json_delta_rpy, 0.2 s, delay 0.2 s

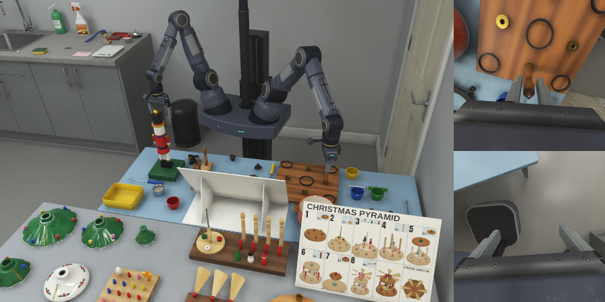R 271 -379 891, 0 0 -100, 0 -100 0, 110. L 364 563 864, 0 -1 -100, -92 -40 0, 26. Base. Camera 1705 822 1902, -71 -40 -58, -45 89 -6

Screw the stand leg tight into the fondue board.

{"left": {"position": {"x": 0.1, "y": -0.1, "z": 0.4}, "rotation": {"roll": 0.1, "pitch": 0.1, "yaw": 24.1}}}
